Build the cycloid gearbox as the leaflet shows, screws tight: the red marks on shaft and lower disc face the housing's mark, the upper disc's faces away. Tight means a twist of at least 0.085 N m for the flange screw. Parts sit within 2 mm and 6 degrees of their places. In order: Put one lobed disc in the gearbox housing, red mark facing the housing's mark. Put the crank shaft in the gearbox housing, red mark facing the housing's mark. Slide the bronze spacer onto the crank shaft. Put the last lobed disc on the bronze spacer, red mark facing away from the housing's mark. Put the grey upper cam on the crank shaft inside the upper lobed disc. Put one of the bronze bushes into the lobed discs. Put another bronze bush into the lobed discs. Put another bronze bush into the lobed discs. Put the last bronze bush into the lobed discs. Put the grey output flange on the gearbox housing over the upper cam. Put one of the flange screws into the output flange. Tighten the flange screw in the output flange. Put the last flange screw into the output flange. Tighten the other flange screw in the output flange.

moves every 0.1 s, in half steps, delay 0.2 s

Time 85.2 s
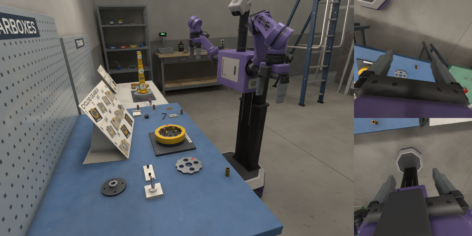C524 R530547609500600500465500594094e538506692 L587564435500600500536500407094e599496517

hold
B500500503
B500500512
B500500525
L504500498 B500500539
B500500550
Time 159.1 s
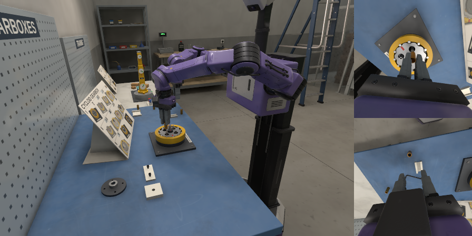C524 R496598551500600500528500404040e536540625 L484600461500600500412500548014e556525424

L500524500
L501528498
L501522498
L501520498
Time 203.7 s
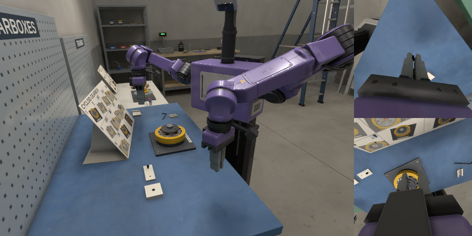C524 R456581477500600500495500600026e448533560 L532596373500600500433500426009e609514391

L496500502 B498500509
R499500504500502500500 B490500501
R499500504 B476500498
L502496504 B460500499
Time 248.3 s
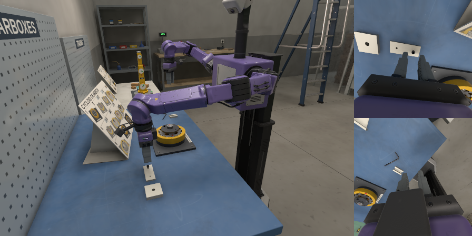C524 R487581572500600500547500588026e522533648 L467615414500600500473500596028e550549420

L497556500
L500546500
L500526500
L502512501
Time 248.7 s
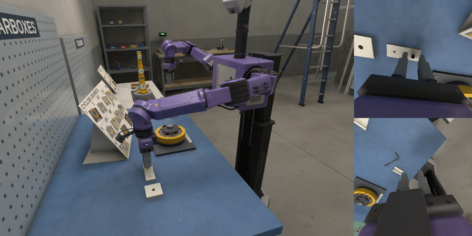C524 R487581572500600500547500588026e522533648 L467623414500600500472499596028e549553420

hold
hold
hold
L500500500500500500472
hold
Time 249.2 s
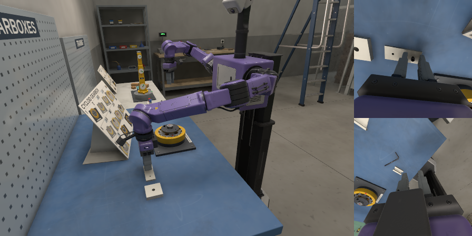C524 R487581572500600500547500588026e522533648 L467625414500600500472500596028e549553420

hold
hold
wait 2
L500472500
L500446503500496500500
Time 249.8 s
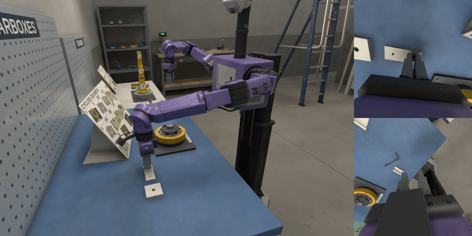C524 R487581572500600500547500588026e522533648 L467625414500600500472500596009e549553420

L508430515500474500500e516468490
L520438532500446500500
L531448550500422500500
L535456561500412500500
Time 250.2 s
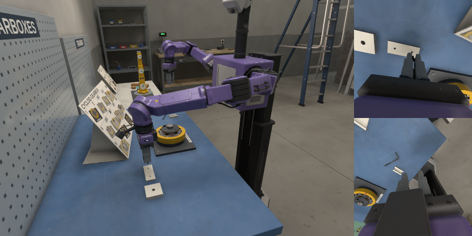C524 R487581572500600500547500588026e522533648 L468615416499600500459500591009e551548419

L538464566501406498500
L539468569501406498500
L541470569501404498500e525454498
L542472572501406498500e523456501
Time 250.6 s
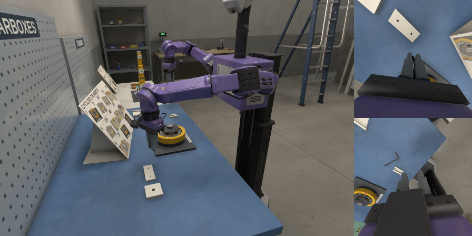C524 R487581572500600500547500588026e522533648 L474608427499600499417499556009e557539417

L542474572503406500500e520456504
L542476572503406500500e517452511
L543478573503404500500e516448516
L542480575501404498500e512448520
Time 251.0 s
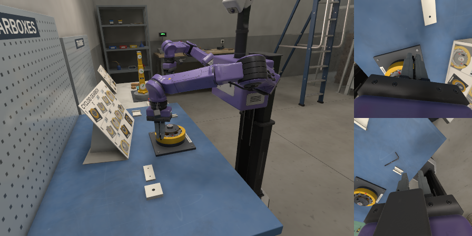C524 R487581572500600500547500588026e522533648 L481603440498600500400498502009e561531417

L542484575501404498500
L542488575501406498500
L542494572503410500500
L538498566503416500500e506454534
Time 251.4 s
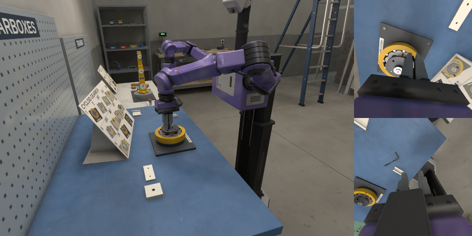C524 R487581572500600500547500588026e522533648 L489600453499600499415499447009e563521421

L531502553501432498500e502466528
L522506539501450498500
L513506522501472498500
hold
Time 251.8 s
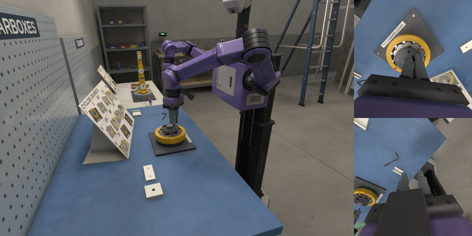C524 R487581572500600500547500588026e522533648 L495600463499600499446499416009e564514427

hold
hold
L500510500500500500500
L503522500
L503526500
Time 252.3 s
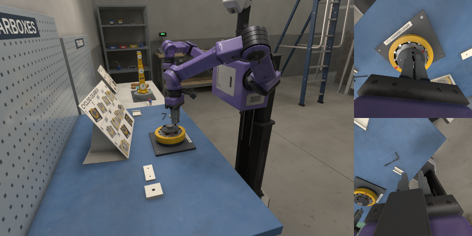C524 R487581572500600500547500588026e522533648 L495601464500600500451500413009e564513427

L503522500
L500516500
L500514500
L500516500
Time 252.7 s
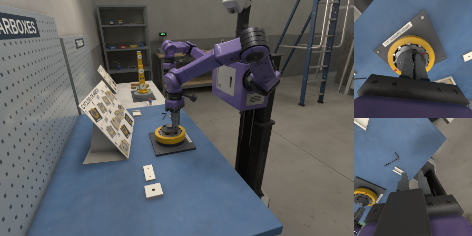C524 R487581572500600500547500588026e522533648 L496605464500600500451500413009e562514427

L500518500
L500514500
hold
hold
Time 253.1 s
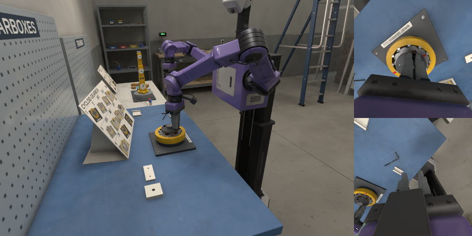C524 R487581572500600500547500588026e522533648 L496608464500600500451500413009e561515427

L500500500500544500500
L500500500500590500500e500536469
L500498500500626500500
L500498500500634500500
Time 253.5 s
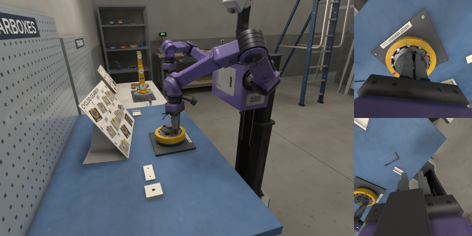C524 R487581572500600500547500588026e522533648 L496608464500600500440500420009e561518425

L500498500500634500500e500548469
L499498502500632500500
L499500502500634500500
L499500504500636500500e497544479
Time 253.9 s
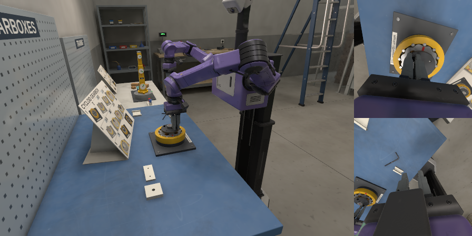C524 R487581572500600500547500588026e522533648 L495608464500600500401500487009e561526419

L500500503500634500500
L500500503500634500500
L502500504500634500500e499538486
L502500504500634500500
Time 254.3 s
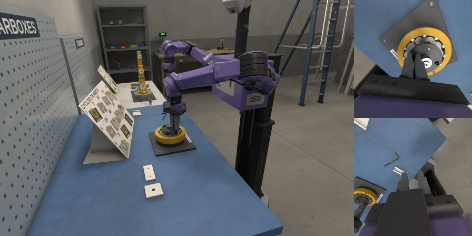C524 R487581572500600500547500588026e522533648 L495608464500600500423500564009e561533416

L502500504500634500500
L502500504500636500500e500536487
L503500503500636500500
L503500503500634500500
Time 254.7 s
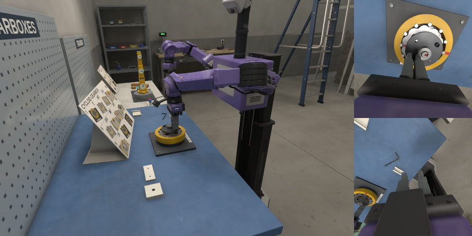C524 R487581572500600500547500588026e522533648 L494608464500600500493500600008e561539414

L503500503498614499500
L503500500500556500500
Le498510499
hold
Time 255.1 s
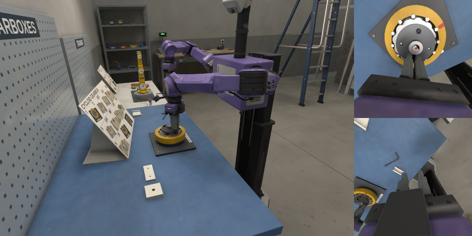C524 R487581572500600500547500588026e523533648 L495608464500600500558500581008e561543413

hold
hold
L502500501498500499510
L502500501498500499509
